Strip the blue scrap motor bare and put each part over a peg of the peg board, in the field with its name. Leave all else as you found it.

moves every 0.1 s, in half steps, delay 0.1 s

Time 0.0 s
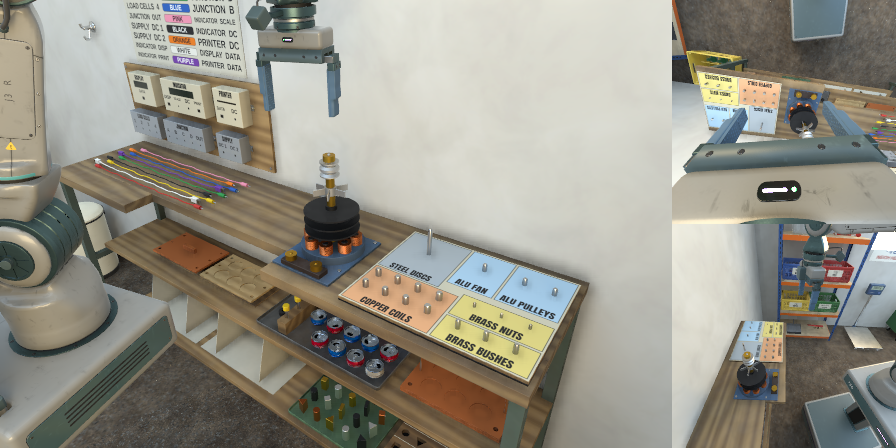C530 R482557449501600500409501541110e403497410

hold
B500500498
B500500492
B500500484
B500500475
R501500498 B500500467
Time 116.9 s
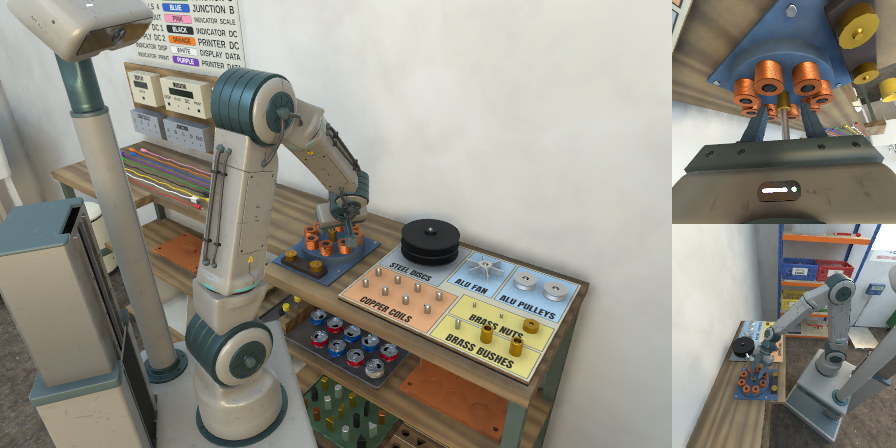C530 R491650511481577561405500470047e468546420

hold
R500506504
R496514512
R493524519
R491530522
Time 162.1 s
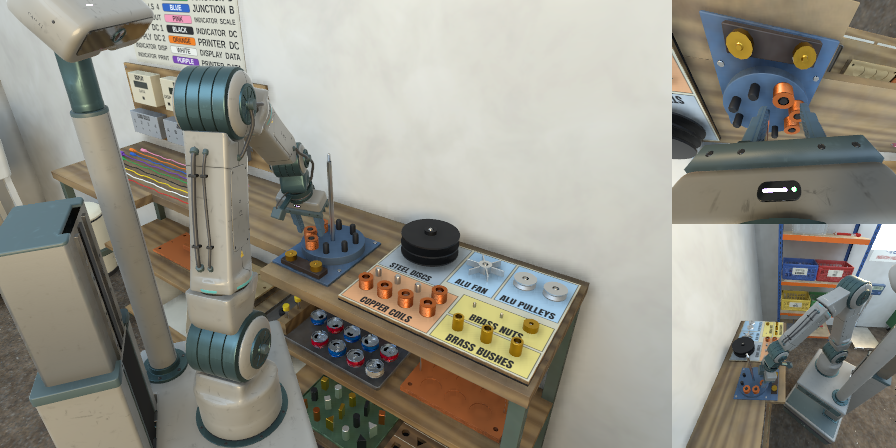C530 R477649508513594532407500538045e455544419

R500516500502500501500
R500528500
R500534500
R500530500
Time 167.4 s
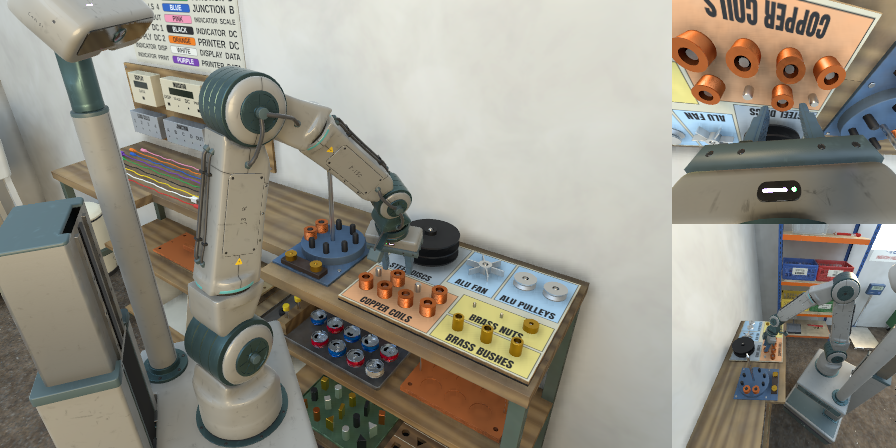C530 R526652475514594532408500540045e462544413

R430482546498518499500
R419486551500522500500
R415488554500522500500
R416490557500522500500
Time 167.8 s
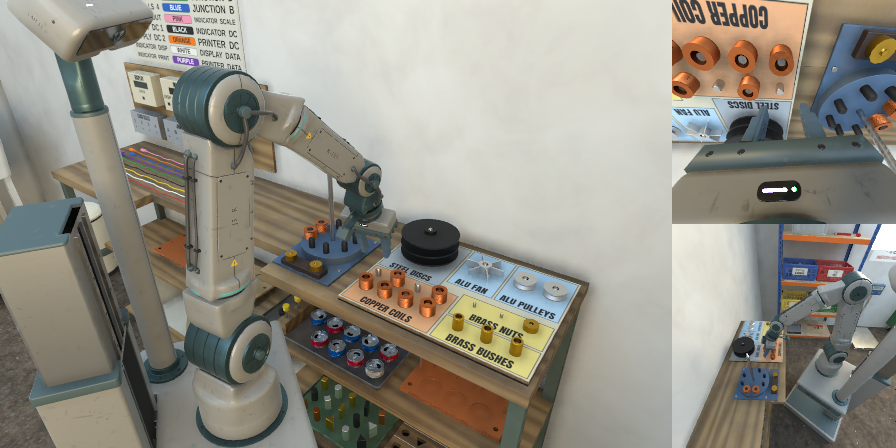C530 R513649484517594529413501550045e458543411

R416490557502524501500
R416488557502524501500
R418488558500522500500
R423490562500522500500
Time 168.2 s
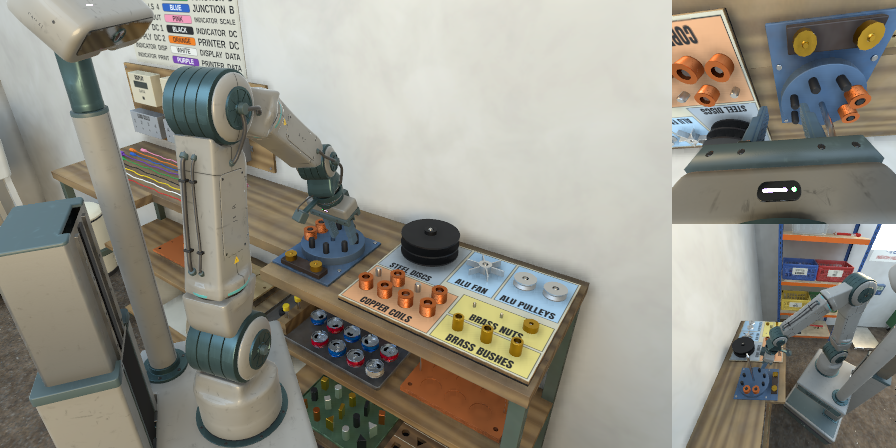C530 R495646496522594527422500563045e454543412

R430492570499524502500
R439492575501522503500
R456504572502518501500
R471518559500514500500
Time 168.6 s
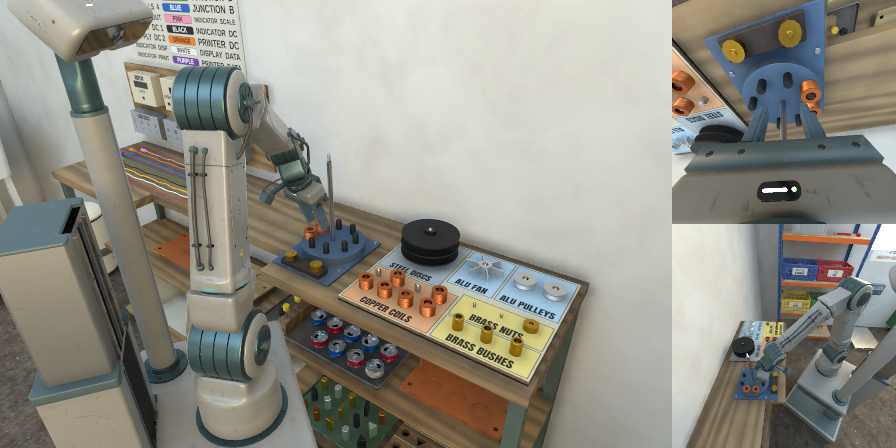C530 R480644511526594522434500575045e454545422

R486526538500508500500
R495524515
R499514502
hold
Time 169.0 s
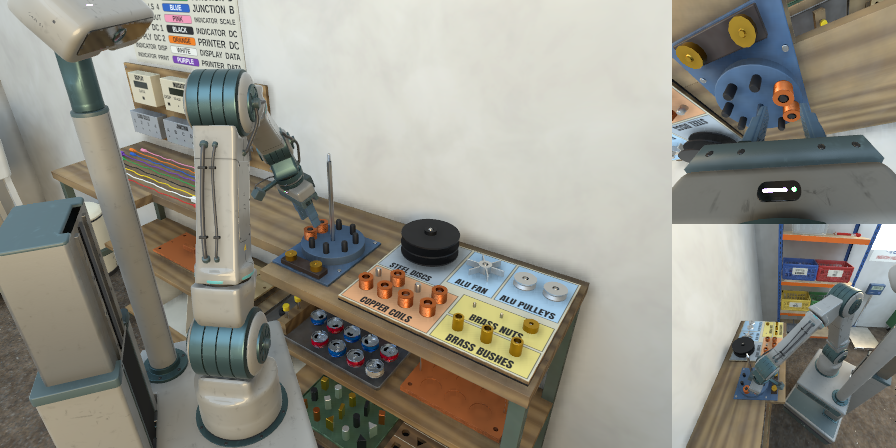C530 R476649519527594521439500579045e454548433

hold
hold
R501508498
R500518500
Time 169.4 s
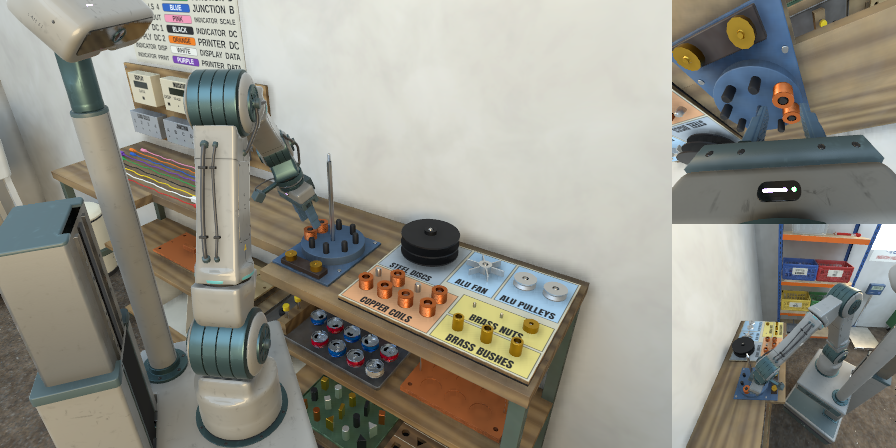C530 R476649519527594521439500579045e454548433

R500528500503500499500
R500534500
R500530500
R500522500
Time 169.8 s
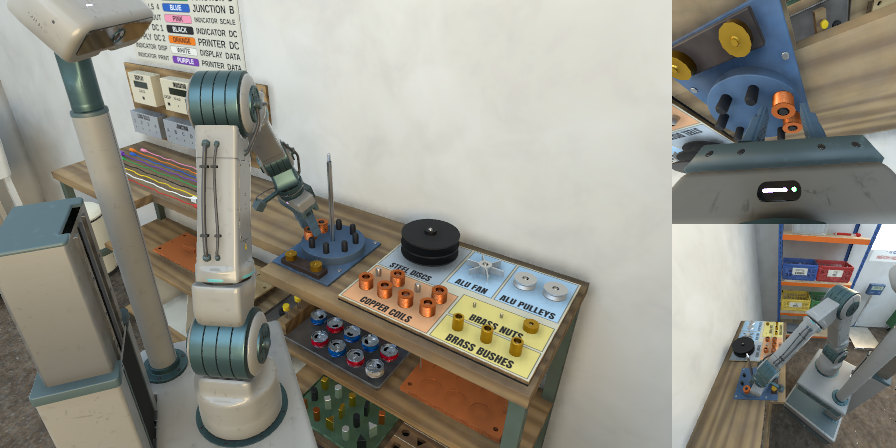C530 R476656519527594522439499579045e454549435

R501512498
hold
hold
R500498500500500500475
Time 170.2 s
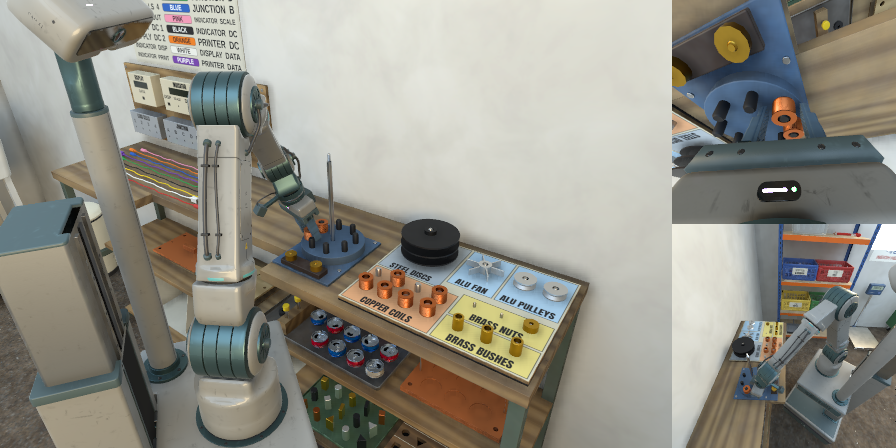C530 R476658519527594522439499579045e454550437

hold
R500500500
hold
R500498500
R500488500
R500472500
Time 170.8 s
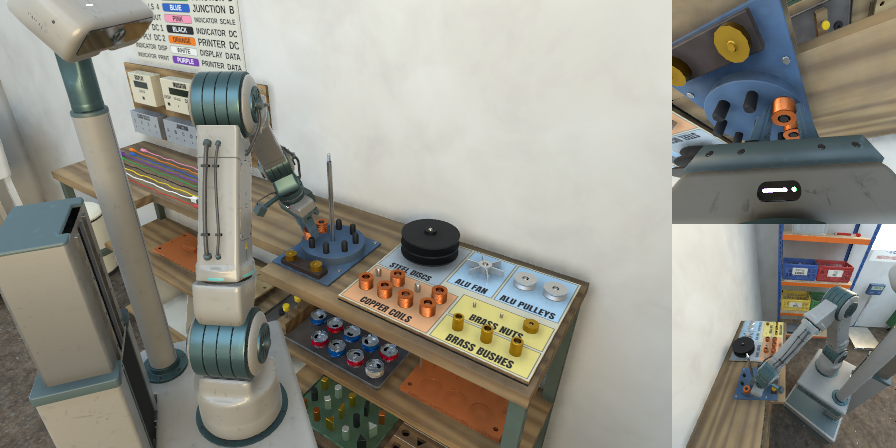C530 R476658519527594522439499579032e454550437

R501448498
R504432493500502500500
R516440472499506502500
R529462450500510500500
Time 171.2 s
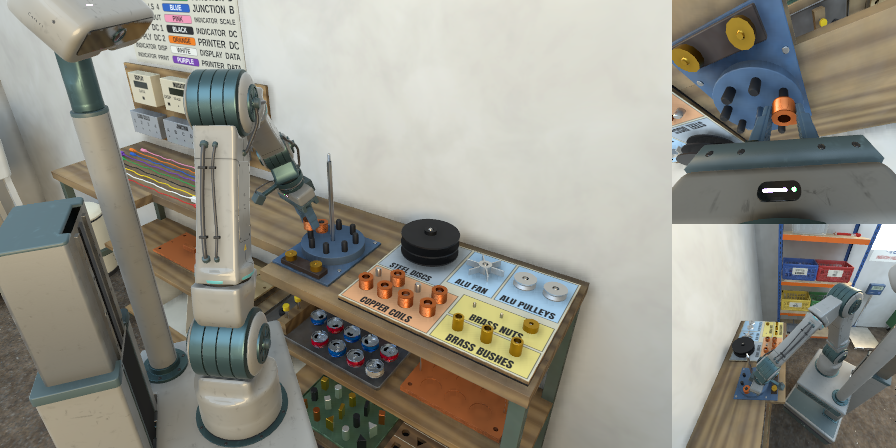C530 R476648519528594522439499579032e454548431

R543484426500514500500
R551496411500518500500
R556502405500520500500
R559504407498520499500
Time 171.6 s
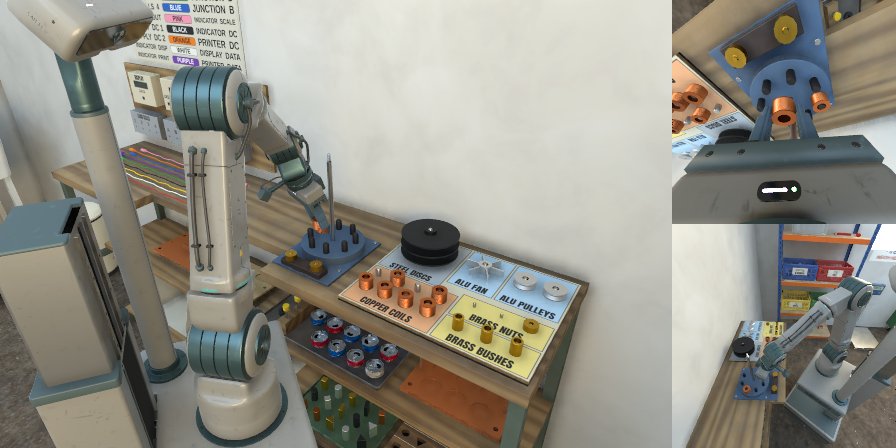C530 R485643504529594519447499585032e453544419

R566504412497520501500
R573504420497520501500
R582504429500520500500
R587502436500520500500
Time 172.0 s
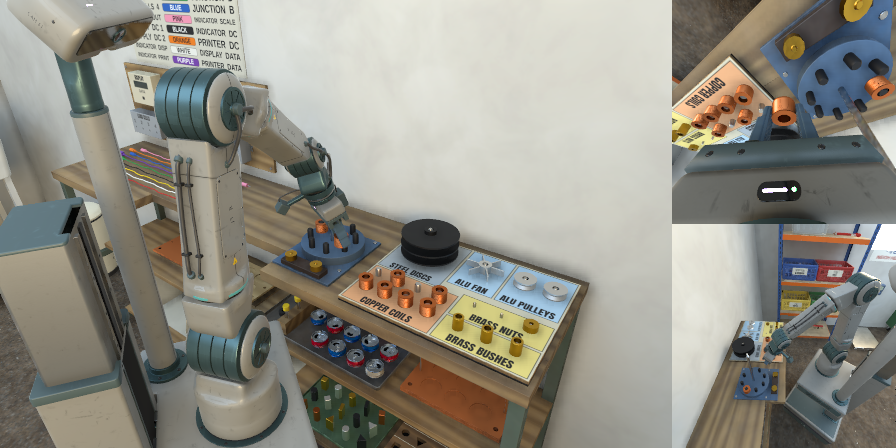C530 R499644485531594514460500592032e453543408

R595502444498520499500
R599504453498518499500
R603504459500518500500
R599506462501518498500
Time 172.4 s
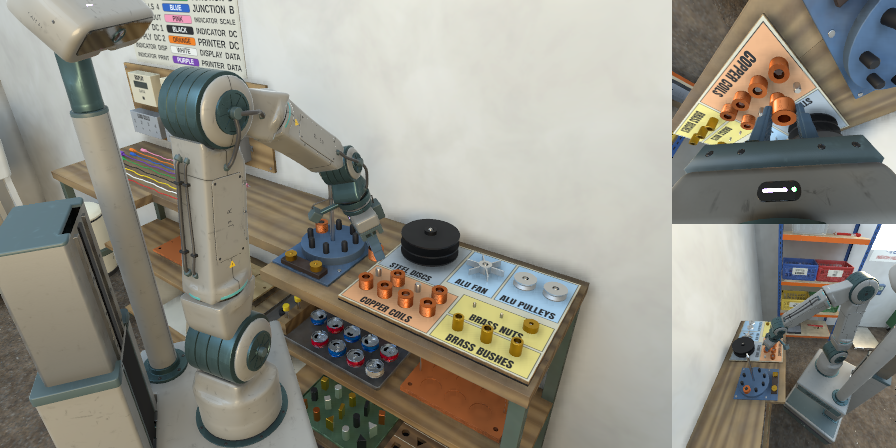C530 R519645473533594509474500597032e456543408

R585522468499516497500
R565536476498512499500
R538536485500508500500
R514530494
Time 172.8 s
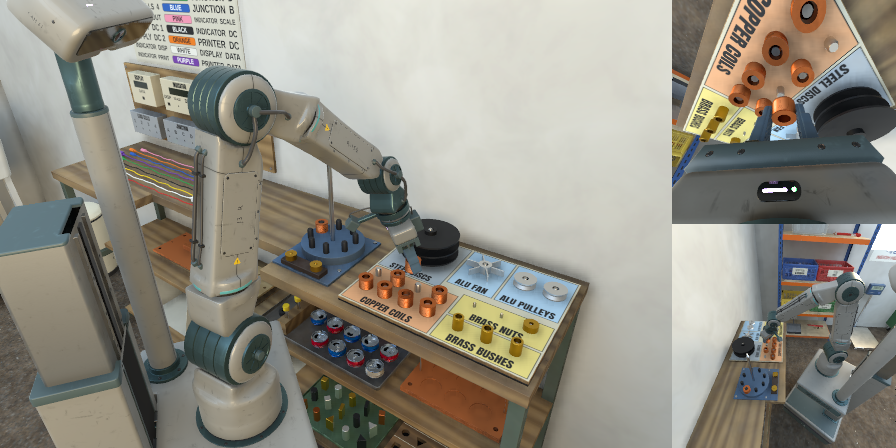C530 R537650466534594505485500599032e463545416

R501516498
hold
hold
hold
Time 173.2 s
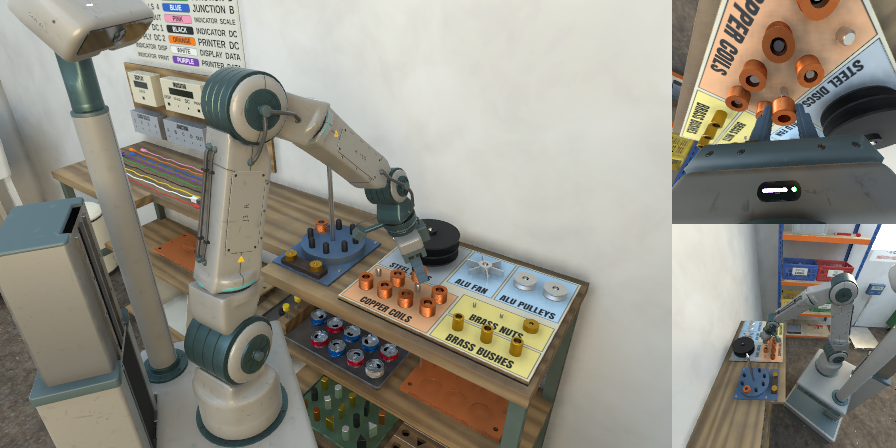C530 R539654465534594505487500599032e465545419

hold
R499508502
R499518502
R499528502e505506522
R498532499
